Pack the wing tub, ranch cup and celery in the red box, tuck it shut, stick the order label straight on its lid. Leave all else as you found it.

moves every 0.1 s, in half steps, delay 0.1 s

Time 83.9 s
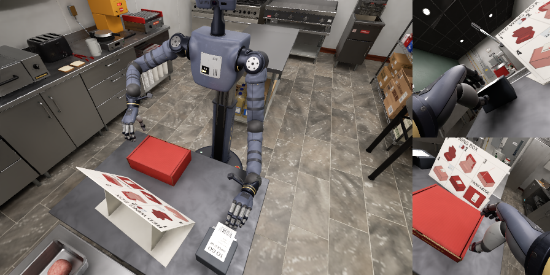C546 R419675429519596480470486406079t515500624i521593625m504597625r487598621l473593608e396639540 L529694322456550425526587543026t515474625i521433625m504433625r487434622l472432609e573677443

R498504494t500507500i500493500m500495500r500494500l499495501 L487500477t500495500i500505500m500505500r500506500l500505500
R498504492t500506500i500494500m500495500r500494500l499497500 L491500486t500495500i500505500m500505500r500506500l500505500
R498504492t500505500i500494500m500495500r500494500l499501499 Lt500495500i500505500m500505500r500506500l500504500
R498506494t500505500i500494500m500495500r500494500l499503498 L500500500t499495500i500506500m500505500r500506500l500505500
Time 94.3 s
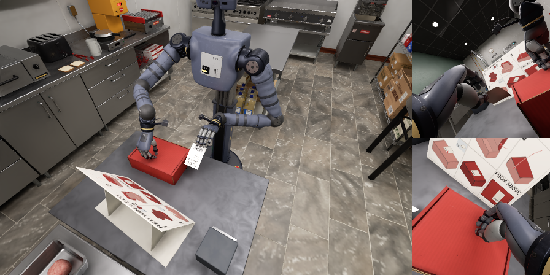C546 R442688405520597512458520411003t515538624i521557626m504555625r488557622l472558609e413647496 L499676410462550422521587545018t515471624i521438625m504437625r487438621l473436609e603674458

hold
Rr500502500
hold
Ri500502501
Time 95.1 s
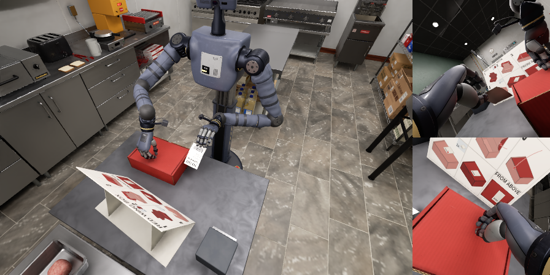C546 R442688405521597512458520411003t515538624i521556626m504555625r487558622l472558609e413647496 L499676410463550422521587545018t515471624i521438625m504437625r487438621l473436609e603674458

Rr500499500 Lt501500500
Rm499516506
hold
Rr501500500
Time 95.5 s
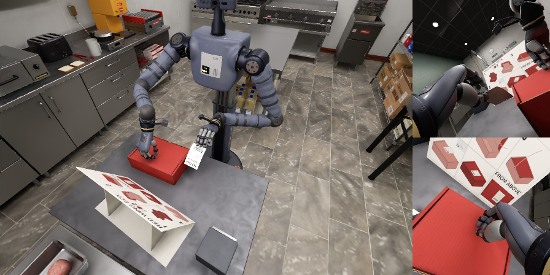C546 R442688405521597512458520411003t515538624i521557625m504555625r487557622l472558609e413647496 L499676410463550422521587545017t515470625i521438625m504437625r487438621l473436609e603674458

Ri500501501 Lt500500499
hold
Rm500517507
Lt499500500
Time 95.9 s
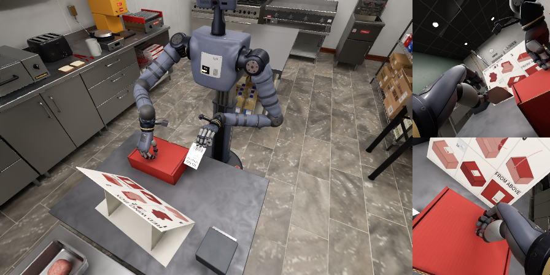C546 R442688405521597512458520411003t515538624i521556626m504555625r488557622l472558609e413647496 L499676410463550422521587545017t516470624i521438625m504437625r487438621l473436609e603674458

hold
Ri499501500
Lt500501500
hold
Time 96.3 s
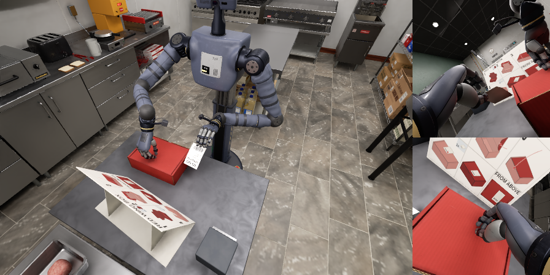C546 R442688405521597512458520411003t515538624i521556626m504555625r488557622l472558609e413647496 L499676410463550422521587545017t515470624i521438625m504437625r487438621l473436609e603674458

Ri500501500m499518507
hold
Ri501500500
R498518502m499519507 Lt500497500i500503500m500503500r500502500l500503500
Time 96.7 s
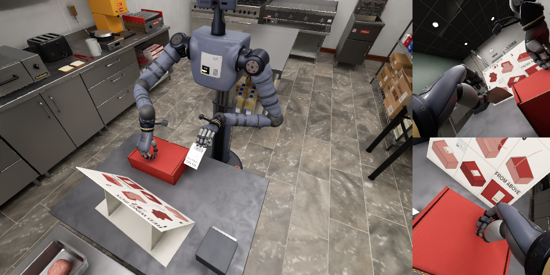C546 R442688405521597512458520411003t515538624i520556625m504555625r488557622l472558609e413647496 L499676410463550422521587545018t515471624i521438625m504437625r487438621l473436609e603674458

R498502504 Lt500495500i500505500m500505500r500504500l500504500
R494484506500500498500 L496500498l500504500
R477472517492498500500m499517505 L498484498t500496500i500505500m500505500r500504500l500504500
R456470534482494501500m499509502 L496464498t500496500i500505500m500505500r500504500l500504500
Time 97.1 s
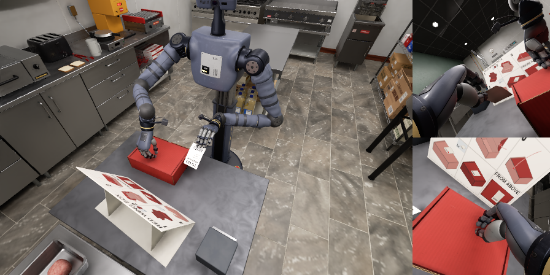C546 R442686406521597512458520411008t515538624i521556625m504564629r488557622l472558609e412646496 L499676410463550422521587545010t515467624i521442625m504442625r487441621l473439609e603675458

R443476551476490499500m500491497 L474456497500498500500t500496500i500505500m500505500r500504500l500504500
R437484557472490499500m501485495 L446460497500494500500t500496500i500505500m500505500r500504500l500505500
R433490558472490501500m501485495 L422474494500492500500t500496500r500504500l500504500
R433492556472490501500 L407488491500492500500t500496500e390530498
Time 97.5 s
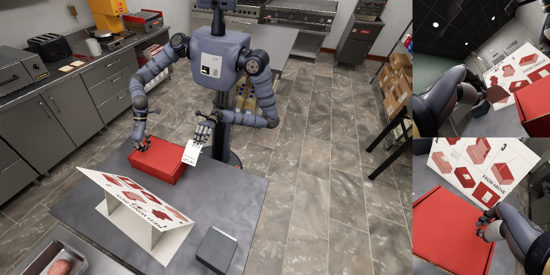C546 R430681414520598498463505407008t515538624i521556625m503564629r488557622l472558609e403646514 L493668409464550421520587546000t515463624i521447626m504447625r487446621l473444609e596678458

R444492547476492501500m500496498 L405494493500492500500t500497499i500504499r500506500l500505500
R458492538482494501500 L408494499500494500500t501491496i500507497m501502498
R477494521490496501500 L412498511500496500500t502485494i499510496m501504498
R492498508496498500500 L415504521t502483493m501505497
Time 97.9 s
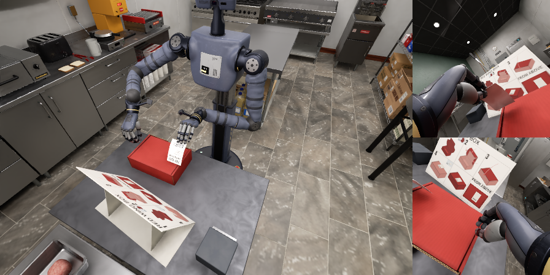C546 R418679424519596481469488406004t515538624i521556625m504556625r488557622l472558609e398642535 L473666408469550419518587547000t515462624i521450626m504448625r487452621l472450609e572683459

L419508528
L426510532t502485494i499510496e429494514
L442524531e448492505
L463538528e469492488
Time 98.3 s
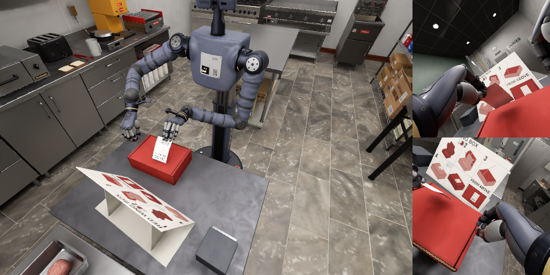C546 R417679425519596480470486406003t515538624i521556625m504556625r488557622l472558609e398642537 L455667413470550419517587547000t515460623i520449626m505449625r487453621l472451609e554683463

L487546525e493496488
R502500498 L505546520e506502502
L511544517e513504509
L511540517e511504509
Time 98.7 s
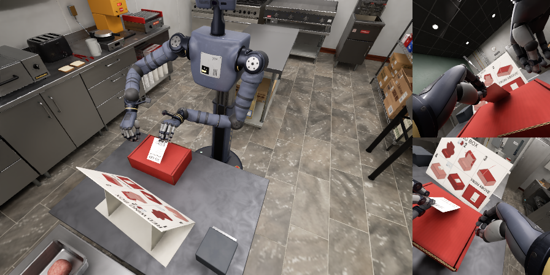C546 R417679425519596480470486406003t515538624i521556625m504556625r488557622l472558609e398642537 L451676419470550419517587547000t515460623i520450625m505449625r487453621l472451609e551682462

L507536516
L505532512
L504520506
hold
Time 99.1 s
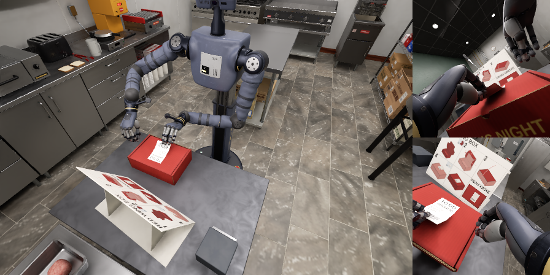C546 R417679425519596480470486406003t515538624i521556625m504556625r488557622l472558609e398642536 L453684422470550419517587547000t515460623i520450625m505449625r487453621l472451609e553683463

hold
hold
L502500500500502500500
L502500500500504500500
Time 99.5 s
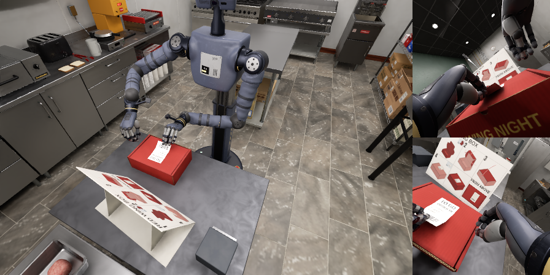C546 R417679425519596480470486406003t515538624i521556625m504556625r488557622l472558609e398642537 L453685422469550419517587547000t515460623i520450626m505449625r487453621l472451609e553683464

L502500500500506500500
L504500500500506500500
hold
L502500500
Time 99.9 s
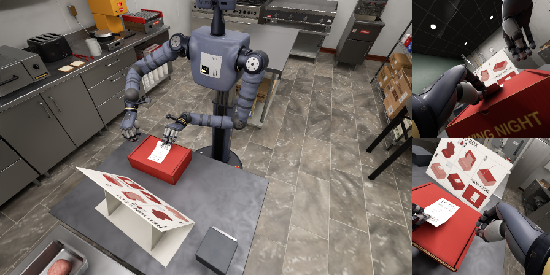C546 R417679425519596480470486406003t515538624i521556625m504556625r488557622l472558609e398642537 L453685422466550420519587546000t516460623i520449626m505449625r487453621l472451609e555683462

hold
hold
hold
hold
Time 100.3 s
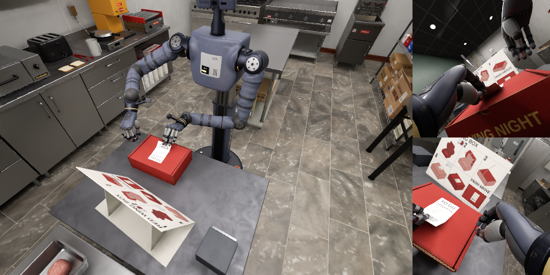C546 R417679425519596480470486406003t515538624i521556625m504556625r488557622l472558609e398642536 L453685422466550420519587546000t515460623i520449626m505449625r487453621l472451609e555683462

L502500498
hold
hold
L498482492
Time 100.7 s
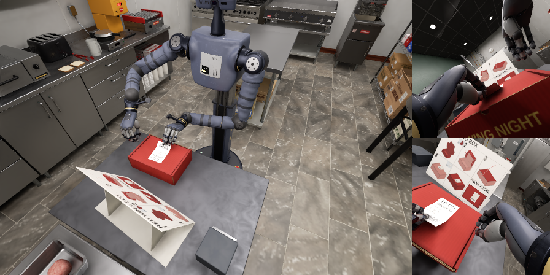C546 R417679425519596480470486406003t515538624i521556625m504556625r488557622l472558609e398642537 L453685422466550420519587546000t516460623i520449626m505449625r487453621l472451609e555683462

L495464484
L491452478
L491450476
L491462482
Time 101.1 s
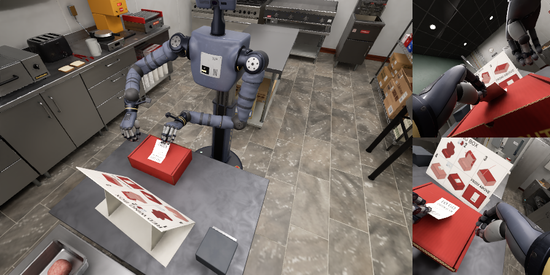C546 R417679425519596480470486406003t515538624i521556625m504556625r488557622l472558609e398642537 L452678419466550420519587546000t515460623i520449626m505449625r487453621l472451609e554682461

hold
L502512506t501487495
L509532516
L511538517
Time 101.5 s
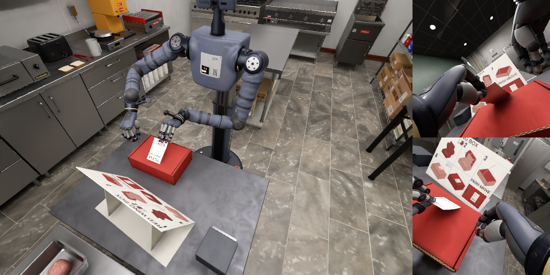C546 R417679425519596480470486406003t515538624i521556625m504556625r488557622l472558609e398642536 L451675417466550420519587546000t515460623i520449626m505449625r487453621l472451609e553682460

L509536516
L507532514
L505528512
L502516506
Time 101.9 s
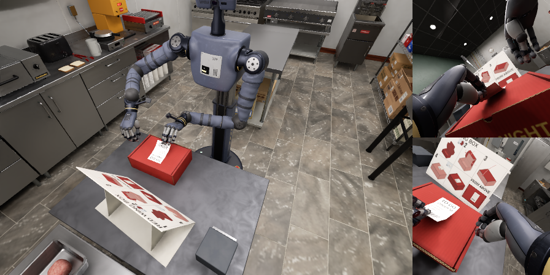C546 R417679425519596480470486406003t515538624i521556625m504556625r488557622l472558609e398642536 L453682421466550420519587546000t515460623i520449626m505449625r487453621l472451609e555683462

hold
hold
R517504483508502500500 L500500500
R538508464516506499500
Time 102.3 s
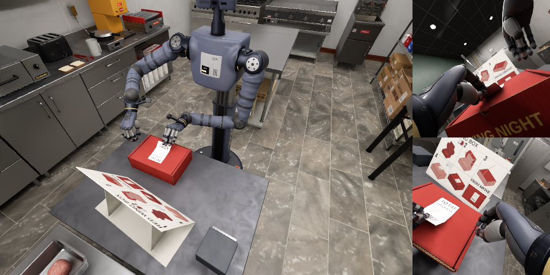C546 R417679425519596480470486406003t515538624i521556625m504556625r488557622l472558609e398642536 L453684422466550420519587546000t515460623i520449626m505449625r487453621l472451609e555683463

R557512445522508499500e521518403
R567514434528510499500
R572514430530512498500
R573516434530512498500
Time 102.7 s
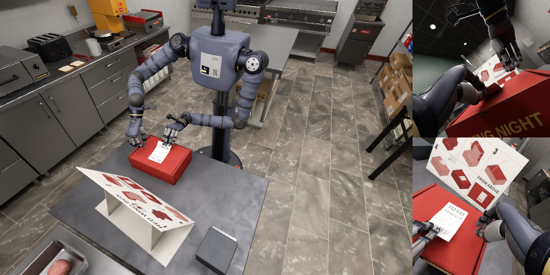C546 R428682415520598494465501406003t515538624i521556625m504556625r488557622l472558609e402646517 L453684422466550420519587546000t515460623i520449626m505449625r487453621l472451609e555683463

R561520445526510499500
R546522460518508499500
R527524479510504501500
R516524491504500504500
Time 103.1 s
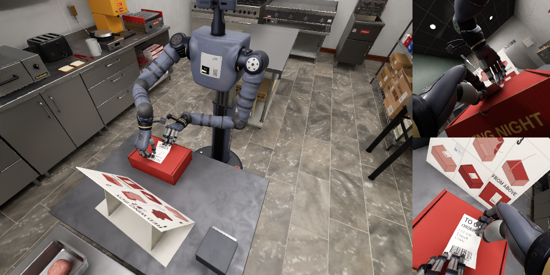C546 R441686404521597511458520411003t515538624i521556625m504556625r488557622l472558609e413647496 L453684422466550420519587546000t515460623i520449626m505449625r487453621l472451609e555683463

R518518493504498508500
R530510490507496512500
R536510490507496512500m500502502
R534510496505498512500m500503502
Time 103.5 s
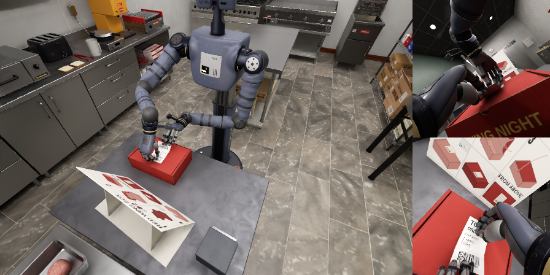C546 R445688402516598515458521412001t515538624i521553624m504554624r488557621l472558609e417646490 L453684422466550420519587546000t515460623i520450625m505449625r487453621l472451609e555683463

R529510513i500505502
R519510527m500504502e493506512
R504510534500500494500i500505502
R488512533499500490500i500505501m500503501
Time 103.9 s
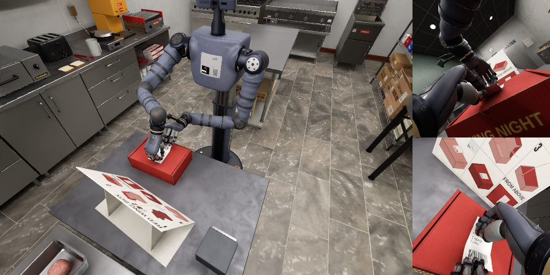C546 R451688403510598517457519412002t515538624i521554625m504555625r488557622l472558609e419646488 L453684422466550420519587546000t515460623i520450625m505449625r487453621l472451609e555683463

R475512527497502488500
R469512524497504488500
R481512515
R494516506502500498500i501503501
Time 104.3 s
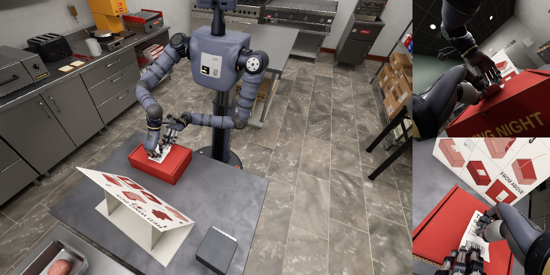C546 R448688408518598513458520412003t515538624i521556625m504555624r488557622l472558609e414648495 L453684422466550420519587546000t515460623i520450625m505449625r487453621l472451609e555683463

R508518500504498502500m500504503
R514520499504498506500
R514520501i501504502m499505504
Rm499506504
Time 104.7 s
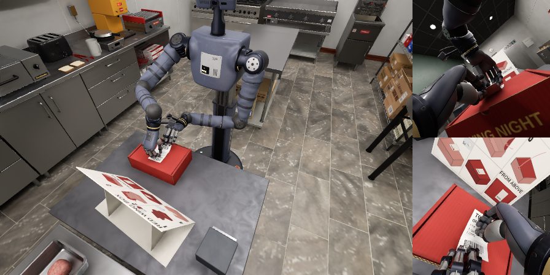C546 R447689408516598514457519412001t515538624i521554624m504553624r488557622l472558609e415648495 L453684422466550420519587546000t515460623i520450625m505449625r487453621l472451609e555683463

R508518504m499507504 Lt502486495r501503499
Ri501507502m500508504
Lt502490496i500507497m500503498r501502499
Rm500509504 Lt501496499i500502499m500501500r500500499
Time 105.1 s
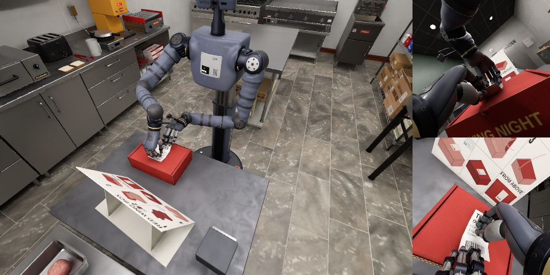C546 R448689408515598514457519412001t515538624i521554625m504553624r488557622l472558609e415648494 L453684422466550420519587546000t515460624i520450625m505449625r487453621l472451609e555683463

Ri500507503m500509505 Lt500501500i500499500m500499500r499498500l500499500
Ri500508503 Lt500502500i499498500m500498500r499497500l500497500
Rm500510505 Lt500503500i500497500m500496500r500496500l500496500
Lt500504500i500495500m500495500r500495500l500495500
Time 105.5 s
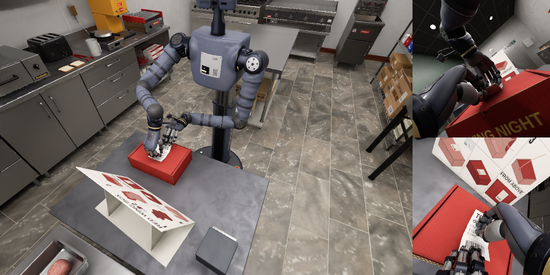C546 R448688408515598514457519412001t515538624i521554626m504554625r488557622l472558609e415648494 L453684422466550420519587546000t515462624i520449625m505448625r487452621l472450609e555683463

Ri501509502 Lt500507500i500490500m500492500r500487501l500490500
Rm499510504 Lt500507500i500491500m500493500l500492500
Lt500507500i501494500l501493500
Ri501509502m499511504 Lt500505500r501497500l500495500
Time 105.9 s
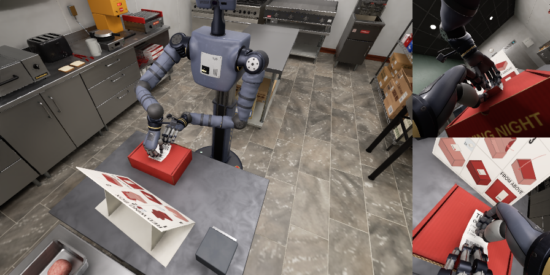C546 R448688408515598514457519412002t515538624i521555625m504555625r488557622l472558609e415648494 L453684422466550420519587546015t515470624i520440625m504440625r487440622l472441609e555683463

L500502498l500496500
Ri502509502 L500502500
Ri502509502m500511505 L502502502t500499500
L502500504
